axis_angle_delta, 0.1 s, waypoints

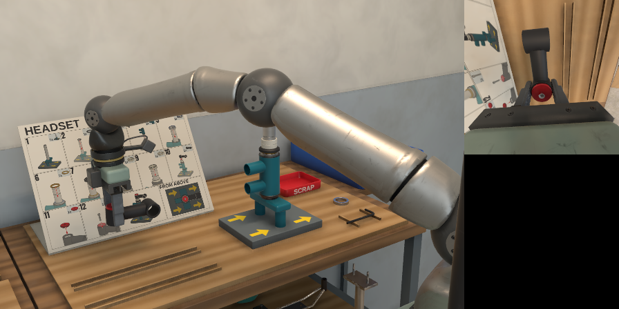R 657 330 108, -1 0 -100, -100 1 1, 39. Camera -395 664 581, 82 -49 -30, -52 -85 -3

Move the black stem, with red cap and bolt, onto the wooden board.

position: 0.0 0.0 -5.5; rotation: -0.19 -0.04 0.98 0.5; gripper: 2.8
